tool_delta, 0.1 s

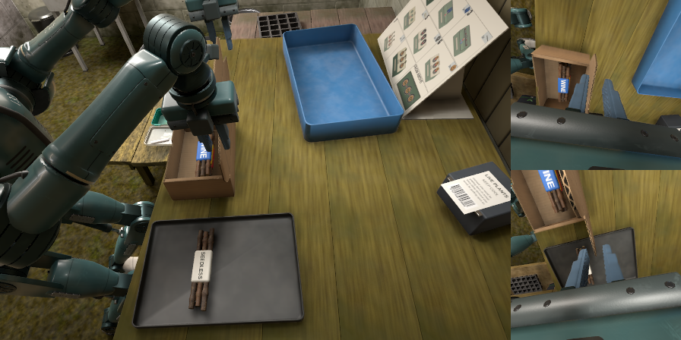R -104 417 397, 7 99 10, 100 -7 2, 22. L -115 417 728, 8 99 -10, 100 -8 2, 22. Base. Camera 1515, -6 78 62, 100 8 0

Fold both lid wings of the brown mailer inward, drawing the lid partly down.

R498496521507500500500 L501497522506500499500 B500500500
